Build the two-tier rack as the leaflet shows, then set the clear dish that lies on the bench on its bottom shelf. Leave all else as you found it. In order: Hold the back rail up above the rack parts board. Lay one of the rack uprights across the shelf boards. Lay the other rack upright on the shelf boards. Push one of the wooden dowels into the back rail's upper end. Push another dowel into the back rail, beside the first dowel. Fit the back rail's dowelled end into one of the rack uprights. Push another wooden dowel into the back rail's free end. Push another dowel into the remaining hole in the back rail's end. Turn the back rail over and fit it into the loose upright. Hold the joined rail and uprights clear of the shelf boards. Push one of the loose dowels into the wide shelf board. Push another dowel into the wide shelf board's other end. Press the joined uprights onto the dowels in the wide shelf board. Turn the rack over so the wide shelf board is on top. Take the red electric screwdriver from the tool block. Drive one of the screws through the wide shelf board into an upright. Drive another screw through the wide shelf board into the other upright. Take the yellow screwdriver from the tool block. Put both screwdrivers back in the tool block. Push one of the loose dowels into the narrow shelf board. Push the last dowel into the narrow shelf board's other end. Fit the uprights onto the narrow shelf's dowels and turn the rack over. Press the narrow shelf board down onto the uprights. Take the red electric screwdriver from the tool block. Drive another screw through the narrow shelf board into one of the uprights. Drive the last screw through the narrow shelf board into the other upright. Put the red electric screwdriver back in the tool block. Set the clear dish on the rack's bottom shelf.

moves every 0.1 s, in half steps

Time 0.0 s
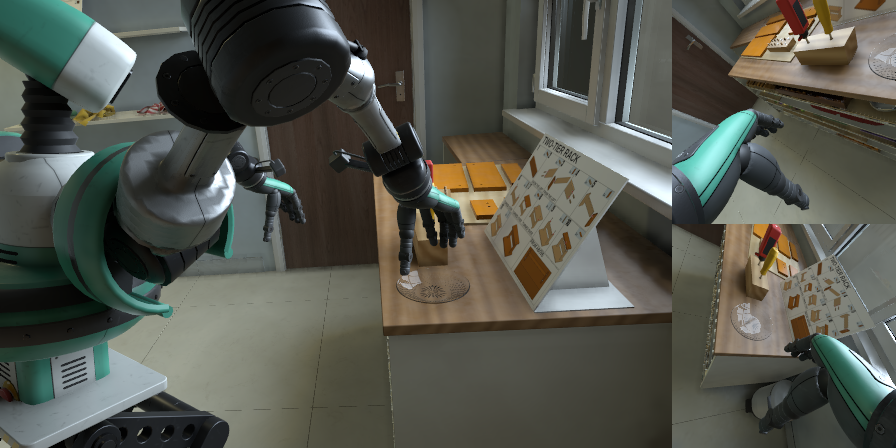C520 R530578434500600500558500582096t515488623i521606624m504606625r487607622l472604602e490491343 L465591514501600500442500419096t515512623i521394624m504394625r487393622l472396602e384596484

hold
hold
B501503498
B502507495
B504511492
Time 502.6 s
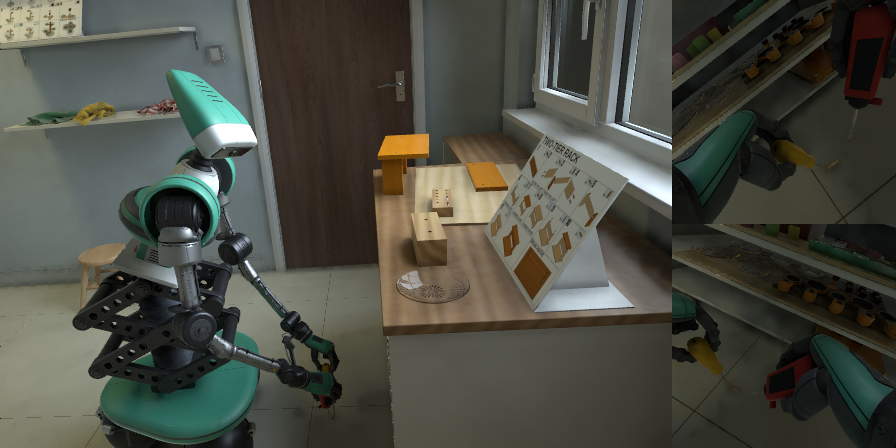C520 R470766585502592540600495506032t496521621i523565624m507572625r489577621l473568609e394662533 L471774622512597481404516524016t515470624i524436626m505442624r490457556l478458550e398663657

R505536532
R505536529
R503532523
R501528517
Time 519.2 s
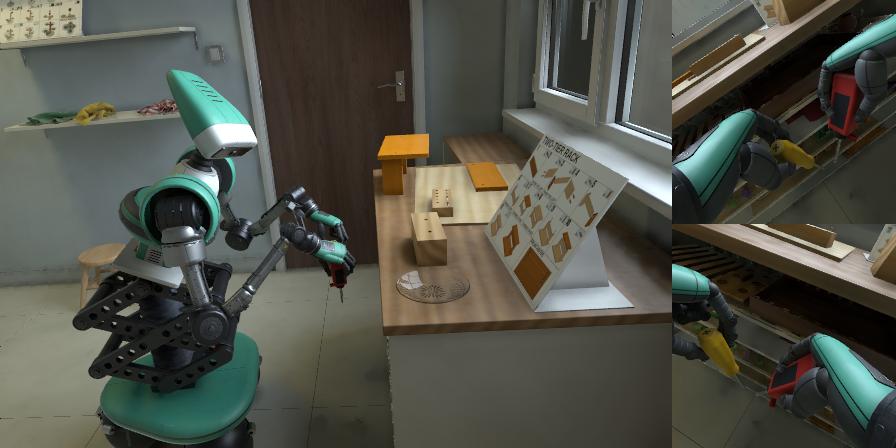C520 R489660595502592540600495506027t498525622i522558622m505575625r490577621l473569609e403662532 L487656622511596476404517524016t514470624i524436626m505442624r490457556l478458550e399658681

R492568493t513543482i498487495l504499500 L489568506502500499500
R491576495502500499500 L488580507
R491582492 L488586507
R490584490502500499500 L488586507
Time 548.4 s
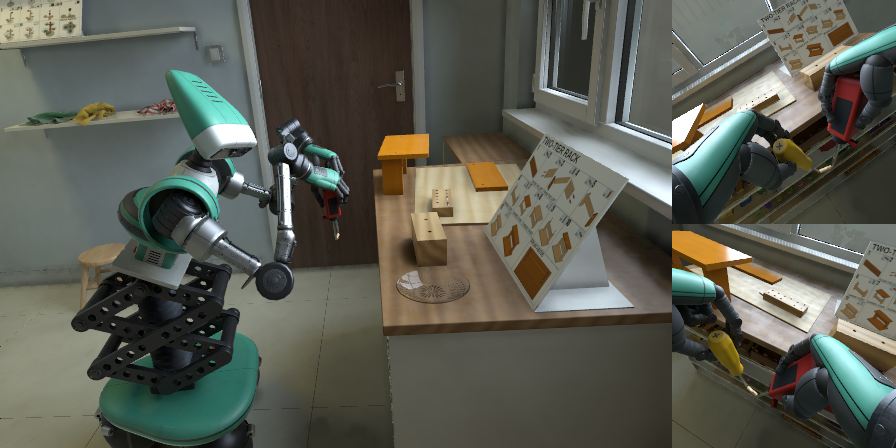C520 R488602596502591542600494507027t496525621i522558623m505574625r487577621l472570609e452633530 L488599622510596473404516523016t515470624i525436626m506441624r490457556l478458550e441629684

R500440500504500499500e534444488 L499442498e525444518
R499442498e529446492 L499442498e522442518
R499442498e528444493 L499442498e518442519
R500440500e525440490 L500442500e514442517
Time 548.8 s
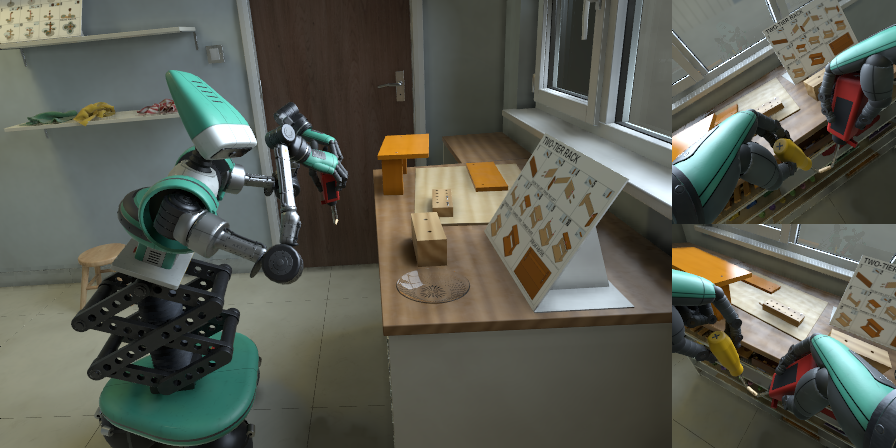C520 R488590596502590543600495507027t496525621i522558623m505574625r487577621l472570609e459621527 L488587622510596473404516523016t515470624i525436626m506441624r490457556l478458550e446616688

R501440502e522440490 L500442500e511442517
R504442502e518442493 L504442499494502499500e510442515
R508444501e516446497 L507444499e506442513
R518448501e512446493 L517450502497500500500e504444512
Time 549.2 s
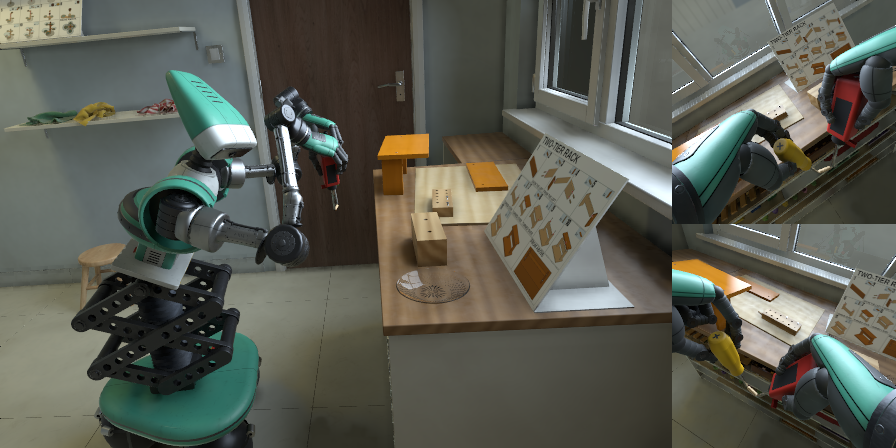C520 R490578596502590543600495507027t496525621i522558623m505574625r487577621l472570609e463608526 L490575622510596472404516523016t515470624i525436626m506441624r490457556l478458550e449602691

R527452501e507448487 L525454503e500448510
R535468502e501456482 L535468502e496458511
R539480504e498466481 L539480504e494468512
R537490504e497478484 L537492504e498484504
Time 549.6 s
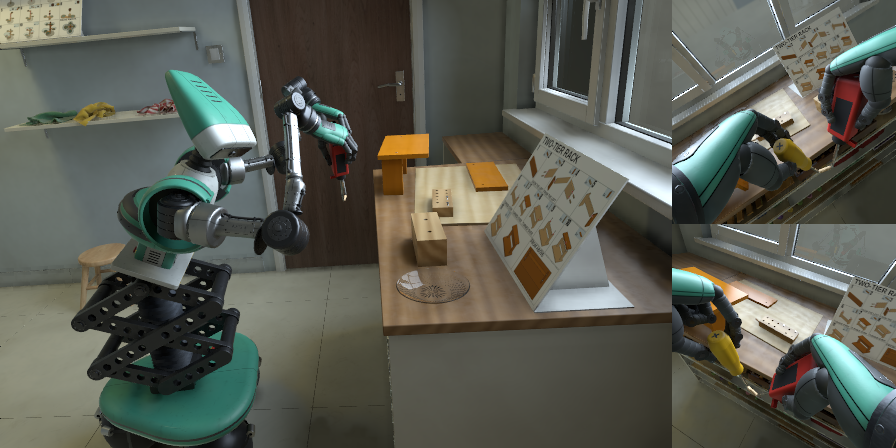C520 R498573597502590543600495507027t496525621i522558623m505574625r487577621l472570609e464598523 L498570622510596473404516523016t515470624i525436626m506441624r490457556l478458550e448592693

R530490502e498484488 L530494502
R516492500e499490493 L516496500
hold
R498496501
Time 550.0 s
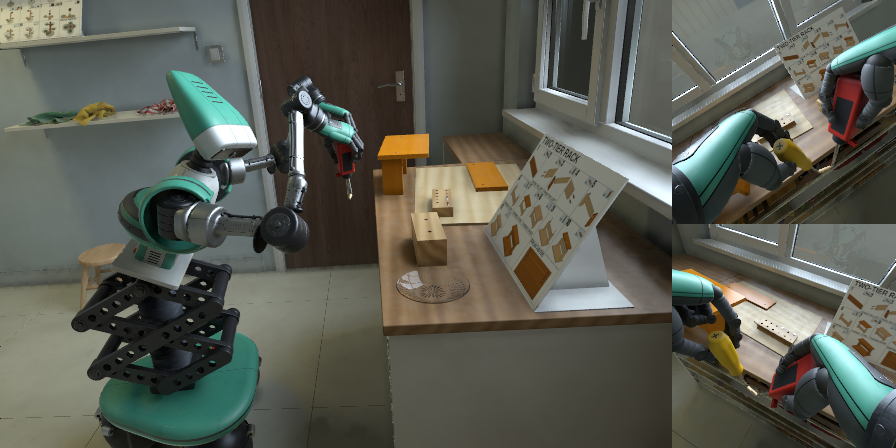C520 R501572597502590543600495507027t496525621i522558623m505574625r487577621l472570609e464596521 L501569623510596472404516523016t515470624i525436626m506441624r490457556l478458550e449592693

hold
hold
Rt514544481m501478491r500493499l505499500
hold
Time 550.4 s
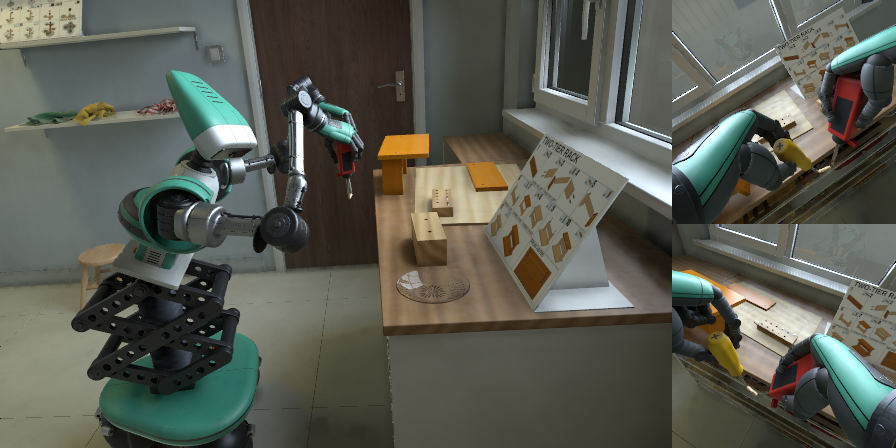C520 R501572597502590543600494507027t496525621i522558623m505574625r487577621l472570609e464596521 L501569623510596472404517522016t515470624i525436626m506441624r490457556l478458550e449592693

hold
R507498502503500497500 L507498499
R518498503502500496500e497490493 L517498502497500497500
R529498505501500494500e496482485 L525500503498500494500
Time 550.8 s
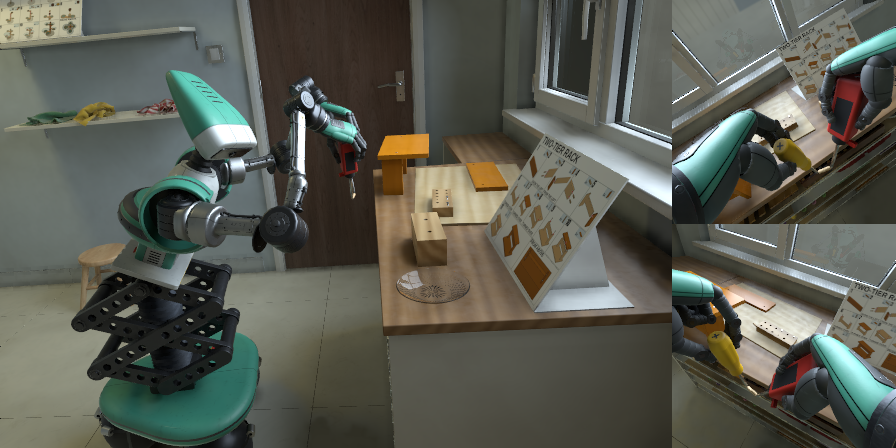C520 R504572598503590543600493507027t496525621i522558623m505574625r487577621l472570609e464596521 L504569623512595472404518522016t515470624i525436626m506441624r490457556l478458550e449592692

R532496505499500493500e498484491 L532502505498502494500
R537498504501500492500 L538502506495502494500
R541496506501500492500 L541500506495500494500
R541498506501500492500 L538502506497500493500
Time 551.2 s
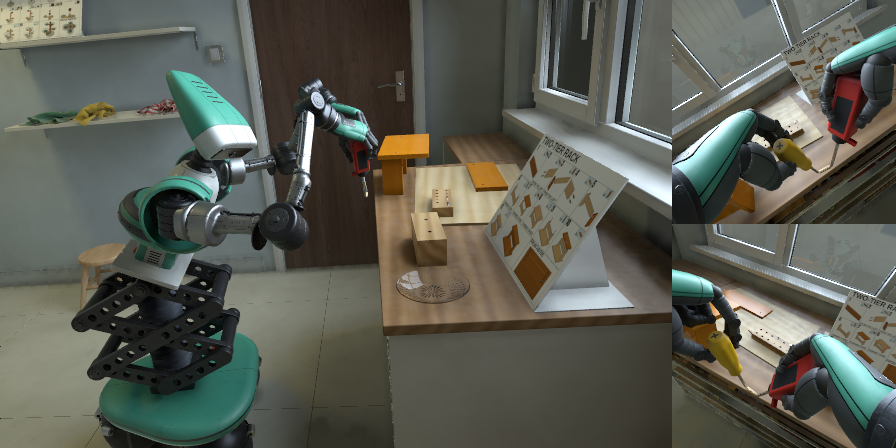C520 R512572598508591542599488507027t496525621i522558623m505574625r487577621l472570609e464593520 L512570624515594471405522523016t515470624i525436626m506441624r490457556l478458550e449593692

R539498507501500492500 L538502506497500493500
R539498507501500492500 L539502504497500493500
R539498507501500492500 L539502504497500493500
R539498504501502492500 L539502504497500493500
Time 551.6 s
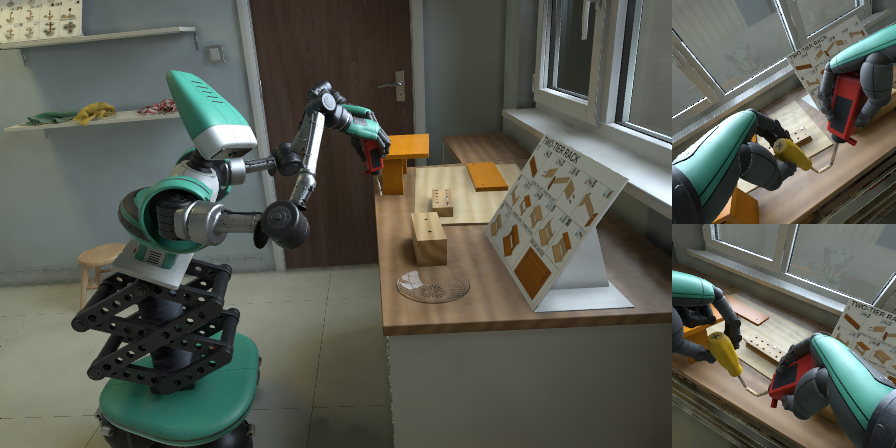C520 R521573600513590541598483507027t496525621i522558623m505574625r487577621l472570609e464593522 L521571625520593470406527522016t515470624i525436626m506441624r490457556l478458550e450594691

R538498506501502492500 L538502506497500493500
R539498507501500492500 L538502506497500493500
R539500507499500493500 L539502504497500493500
R541500506499500493500 L539502504495500491500
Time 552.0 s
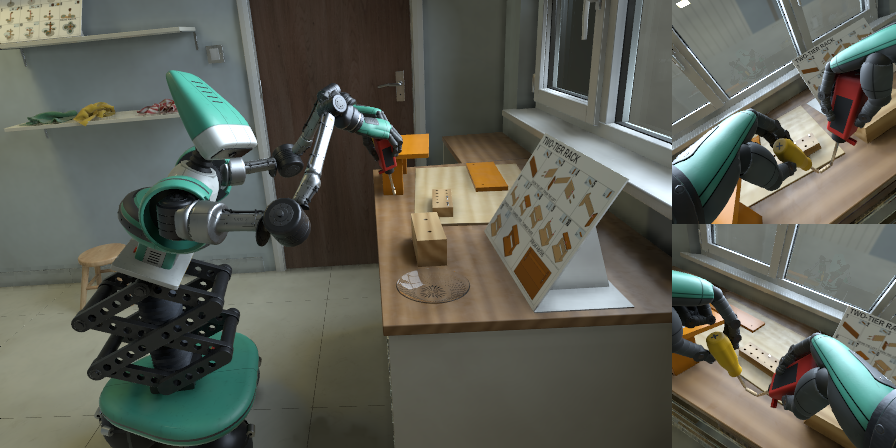C520 R530573601517590539597478507027t496525621i522558623m505574625r487577621l472570609e465593525 L530571626525592469408532522016t515470624i525436626m506441624r490457556l478458550e451594689

R539500504501500492500 L541502506495500491500
R539498504501500492500 L539502507497500493500
R539498507501500492500 L539502504497500493500
R539498507501500492500 L539502504497500493500
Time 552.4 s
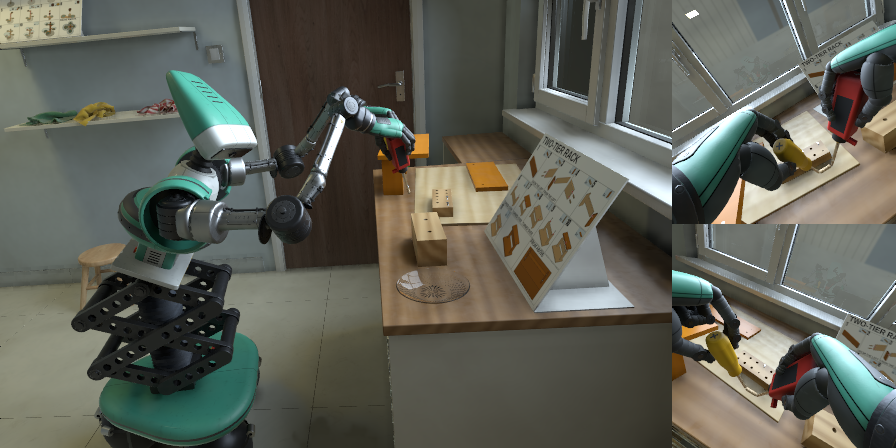C520 R540574602522590539596473508027t496525621i522558623m505574625r487577621l472570609e466592528 L539572628530590468410537521016t515470624i525436626m506441624r490457556l478458550e452595687

R538500506501500492500e503490510 L538504506497500493500
R539500507501500492500 L538502506497500493500
R539498507501500492500 L539502504497500493500
R539500507501500492500 L539504504497500493500
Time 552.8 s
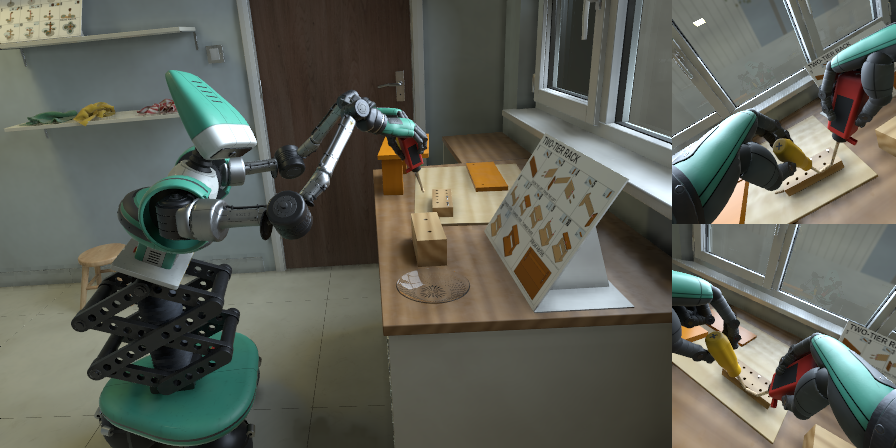C520 R549574603526589538595469508027t496525621i522558623m505574625r487577621l472570609e467591531 L548573629534588467412542521016t515470624i525436626m506441624r490457556l478458550e453595684

R539500504501500492500 L539504504495502491500
R539500504499500493500 L539502504497502490500
R538500506499500493500 L539502504498500491500
R538500508501500492500 L539502504497500493500
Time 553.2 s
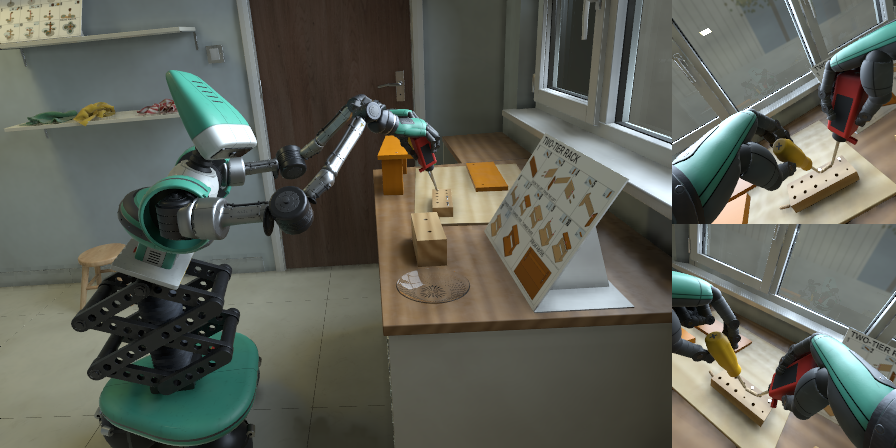C520 R558575604531588537593464508027t496525621i522558623m505574625r487577621l472570609e467589535 L557574630539586467414547521016t515470624i525436626m506441624r490457556l478458550e455594680

R541500506501500492500 L539504504497500493500
R541500506501500492500 L539504504497500493500
R539502507501500492500 L538504506497500493500
R538504506501500492500 L539506504495500491500
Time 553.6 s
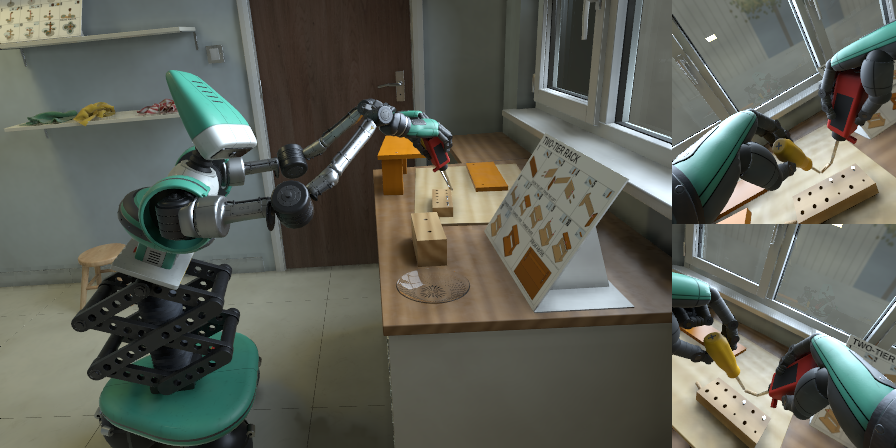C520 R567576605535586536591459508027t496525621i522558623m505574625r487577621l472570609e468587541 L566576631543584465416551520016t515470624i525436626m506441624r490457556l478458550e456592676

R538506506499500493500 L539510504497500490500
R538512506499500493500 L538514503498500491500
R535518508501500492500 L535518505497500493500
R531524506500500490500 L531526503497500493500
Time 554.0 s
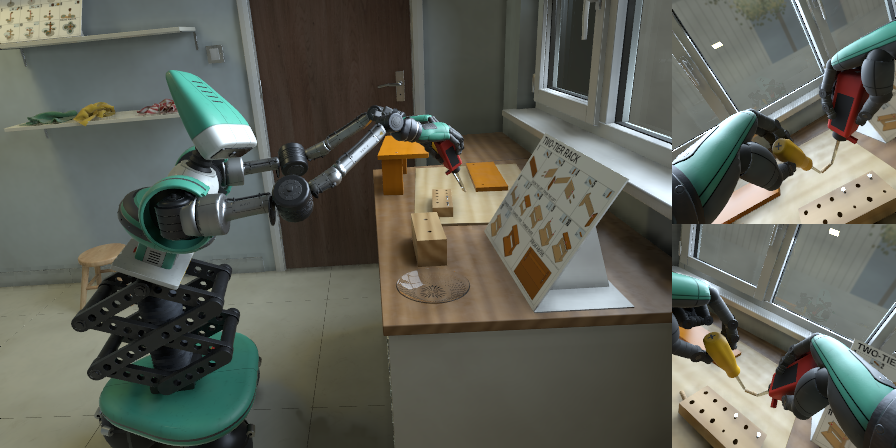C520 R576580606540585535589455509027t496525621i522558623m505574625r487577621l472570609e468585547 L575580632547581465419556519016t515470623i525436626m506441624r490457556l478458550e458590670

R525530506499500493500 L525534503497502493500
R518534506499500493500 L520536502497502493500
R512532506501500494500 L513534503497500493500
R508526504501500494500i498495498l506499499 L508528501
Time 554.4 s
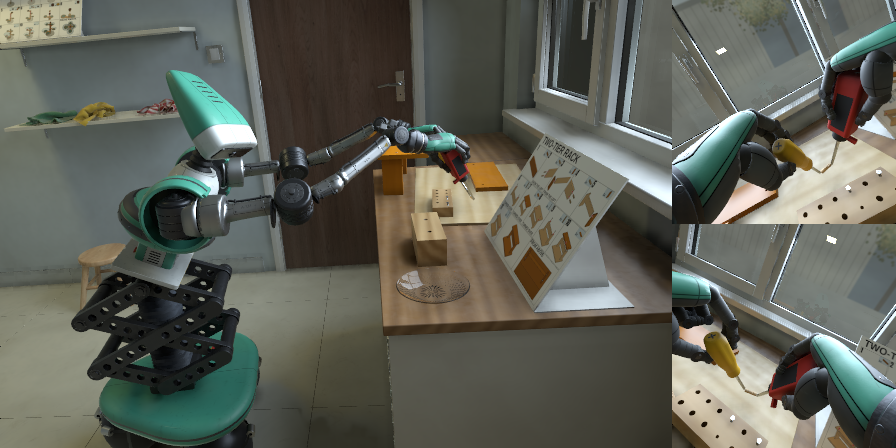C520 R580588607543583534587451509027t496525621i522558623m505574625r487577621l472570609e468588549 L579588633551578464422560519016t514470623i525436626m506441624r490457556l478458550e458593668

R507518502 L506522501497500497500
R503510500 L502510499
R498502501502498499500
Lt508457476
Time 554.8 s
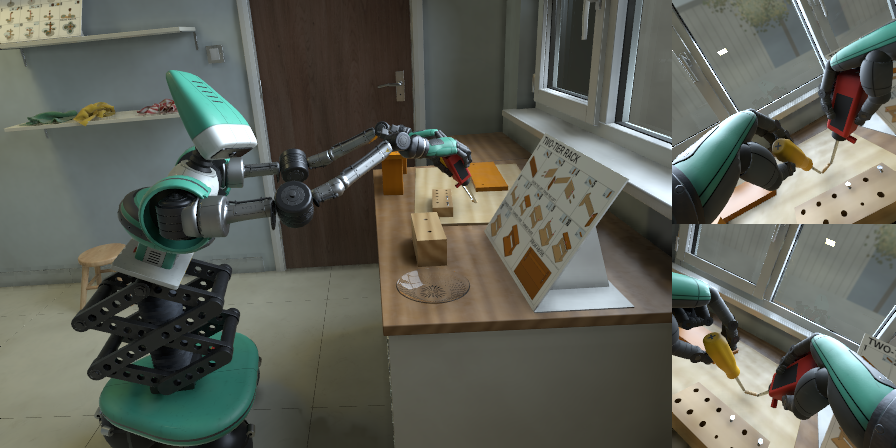C520 R581590607545583534586450509027t496525621i521558622m505574625r487577621l472570609e468590550 L580590633552577463422560518016t514469623i525436626m506441624r490457556l478458550e458595668

hold
hold
hold
hold
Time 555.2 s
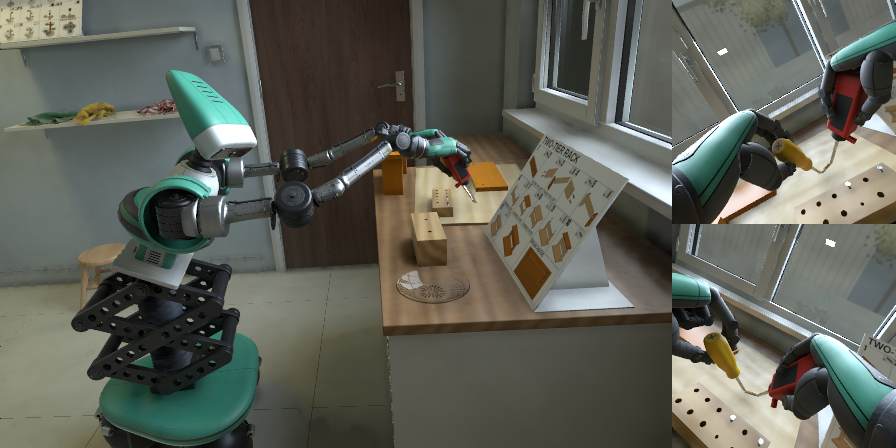C520 R581590607545583534586450509027t496525621i521558622m505574625r487577621l472570609e468590549 L580590633552578463422560518016t514470623i525436626m506441624r490457556l478458550e458595668

hold
R497498500 L500498500
R497502500 L502500499
R497504500 L502502499
R497504500 L502502499
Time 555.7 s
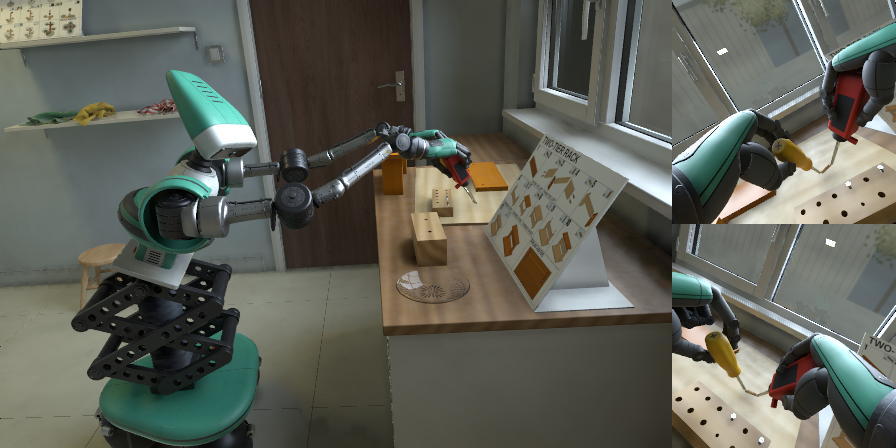C520 R581591607545583534586450509027t496525621i521558622m505574625r487577621l472570609e468591549 L580591633552577463422560518016t514470623i525436626m506441624r490457556l478458550e458594667

R498504501 L502502499
R498504501 L500502497
hold
R497498500 L499500498
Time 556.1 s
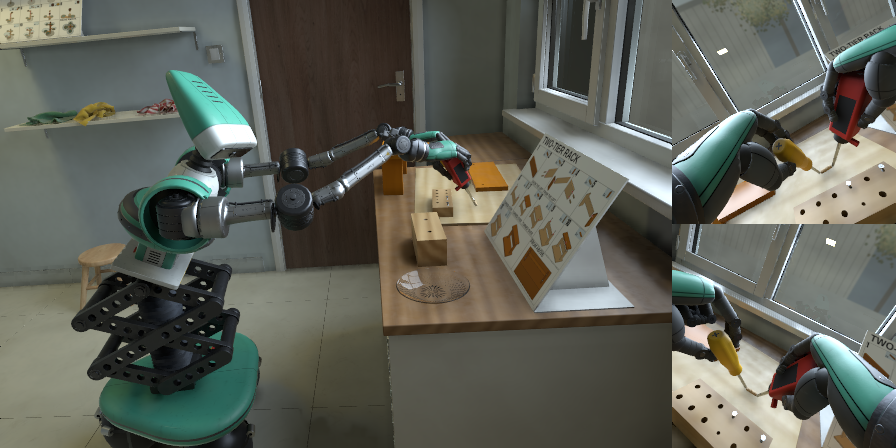C520 R581593607544583534586450509027t496525621i521558622m505574625r487577621l472570609e468592549 L581592633552577463422560518016t515470623i525436626m506441624r490457556l478458550e458594666

hold
hold
L497496500
hold
